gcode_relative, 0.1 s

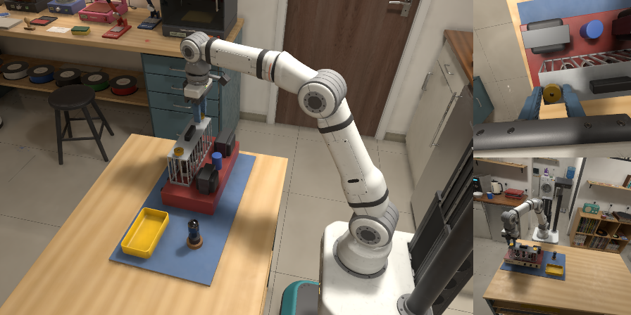R 613 -191 1054, 0 -1 -100, 11 99 -1, 34. Base. Camera 315 731 1698, 14 -75 -65, -98 -21 2

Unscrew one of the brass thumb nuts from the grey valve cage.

G91 G1 X0.0 Y0.0 Z0.0 A0.0 B0.0 C0.0 S14.5
